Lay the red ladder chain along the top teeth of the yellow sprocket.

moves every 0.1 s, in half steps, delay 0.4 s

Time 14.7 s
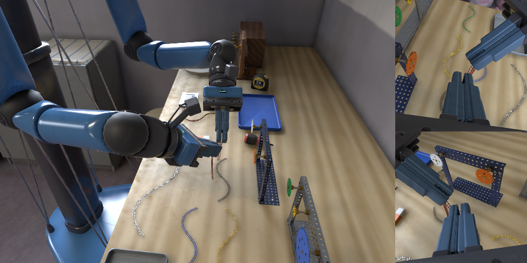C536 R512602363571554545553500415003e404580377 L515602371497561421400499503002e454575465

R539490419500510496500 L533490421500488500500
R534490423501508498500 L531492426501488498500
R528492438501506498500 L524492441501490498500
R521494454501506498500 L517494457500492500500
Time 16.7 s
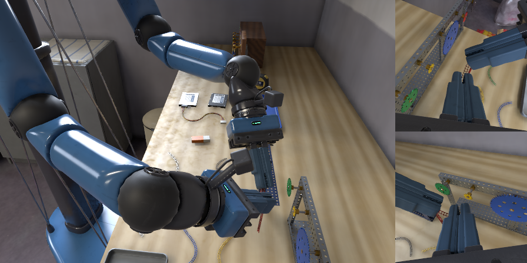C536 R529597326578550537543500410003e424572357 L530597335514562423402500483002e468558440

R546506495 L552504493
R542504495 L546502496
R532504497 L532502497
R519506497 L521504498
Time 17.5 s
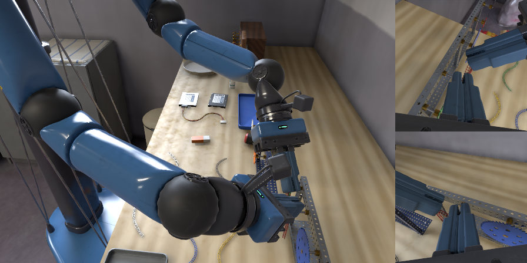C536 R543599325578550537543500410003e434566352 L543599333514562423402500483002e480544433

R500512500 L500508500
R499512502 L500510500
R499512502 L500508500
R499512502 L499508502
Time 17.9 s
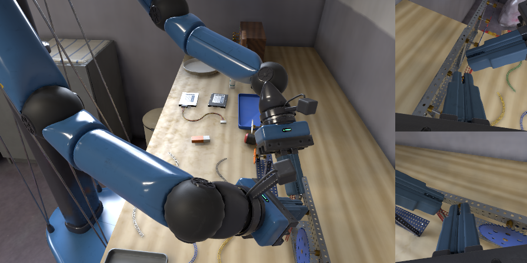C536 R543601325578550537543500410003e435566352 L544601333514562423402500483002e482541432

R500510500 L500506500
L500504500
hold
hold
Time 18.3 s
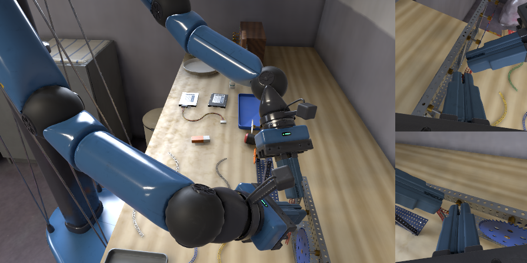C536 R543604325578550537543500410003e435566352 L544603333514562423402500483002e483539431

hold
hold
hold
hold
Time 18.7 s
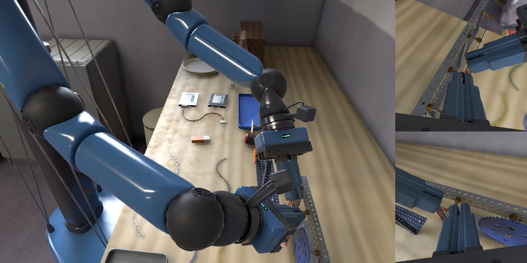C536 R544605325578550537543500410003e435566352 L544604333514562423402500483002e483538431

hold
R499500502500500500506 L500500500500500500506
hold
hold
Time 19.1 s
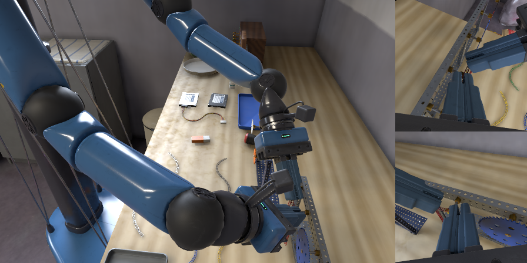C536 R544605325578550537543500410003e435566352 L544604333514562423402500483002e483538431

hold
hold
R491494500 L491494500
R475486502 L475486502
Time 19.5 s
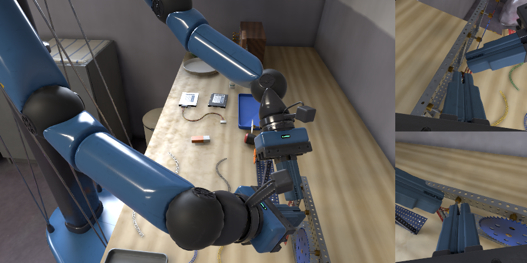C536 R543605325578550537543500410003e435566352 L544604333514562423402500483002e483537431

R462480502500500500513 L462480507497500501513
R447474500501500498500 L450474515494500499500
R434472495502500496527 L437472522490500498527
R423472490502500495500 L425470530486500498500
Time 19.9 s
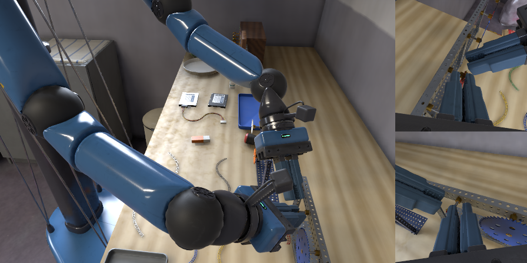C536 R542604325578550537543500410007e433567353 L543603333514562423402500483007e480544433

R422474487502500495526 L426472533484500497526
R437480489502500495500 L440480526486502498500
R459486495 L460486515489502500500
R484494497 L484494506
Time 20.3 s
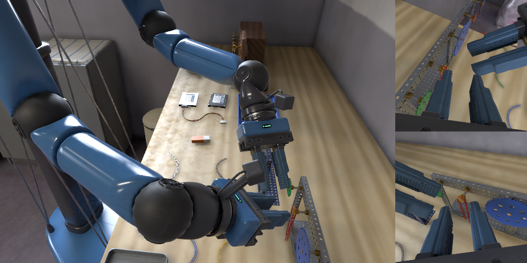C536 R530599324579548537542500409041e423573357 L531598337515558420402500482041e466562444

hold
hold
R500500500
hold
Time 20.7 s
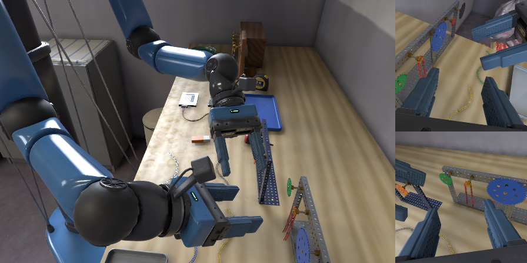C536 R518595322581546537542500409060e417575359 L520593342515550415402500483060e458569452

hold
hold
hold
hold
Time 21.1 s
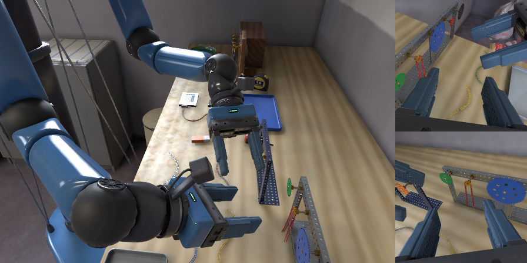C536 R518595322581546538542500409060e417575359 L520594342515550415401499483060e458569452

hold
hold
hold
hold
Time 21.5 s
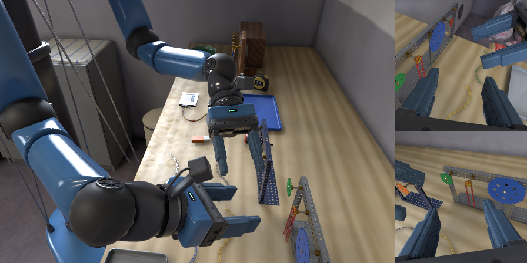C536 R518595322581546537542500409060e417575359 L520594342515550415401500483060e458569452

hold
hold
hold
hold
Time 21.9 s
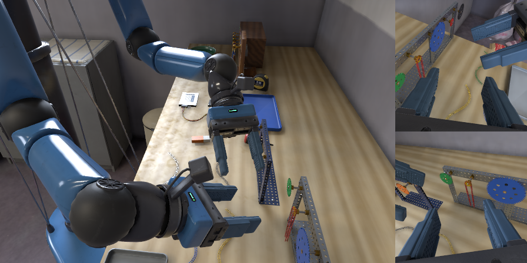C536 R518595322581546537542500409060e417575359 L520594342515550415401500483060e458569452

hold
hold
hold
hold
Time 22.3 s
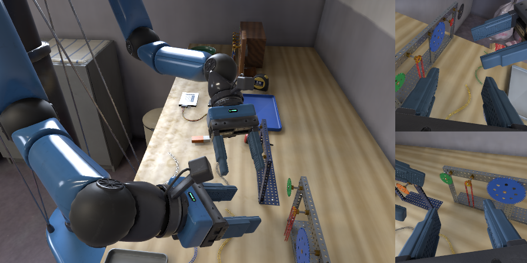C536 R518595322581546537542500409060e417575359 L520594342515550415401500483060e458569452

hold
hold
hold
hold
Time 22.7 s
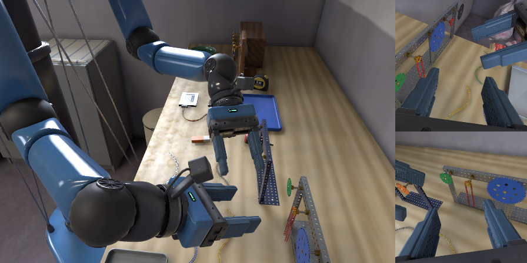C536 R518595322581546537542500409060e417575359 L520594342515550415401500483060e458569452

hold
hold
hold
hold
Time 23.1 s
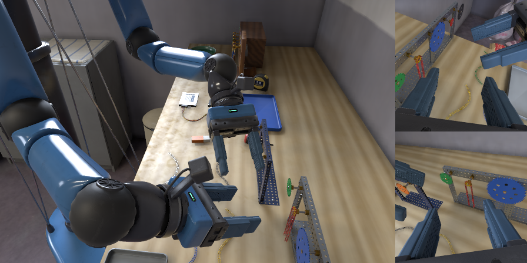C536 R518595322581546537542500409060e417575359 L520594342515550415401500483060e458569452

done
